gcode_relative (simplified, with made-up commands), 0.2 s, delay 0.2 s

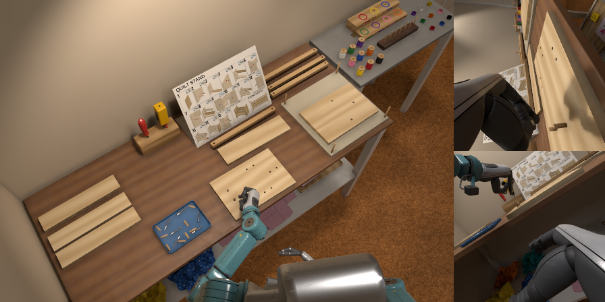R 306 51 768, -40 88 -26, 91 41 0, 96, tips 15 -12 123, 21 104 125, 4 107 125. L 512 268 903, 36 63 -69, -93 34 -17, 0, tips 21 -44 80, 17 -47 124, 6 -44 74. Base. Camera -153 168 2397, 50 11 -86, 18 -98 -2

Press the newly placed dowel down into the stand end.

T1 G91 G1 X0.0 Y0.0 Z0.0 A0.0 B0.0 C0.0 S95.6
T2 G91 G1 X1.8 Y6.4 Z-0.5 A-11.0 B0.3 C0.8 S0.0
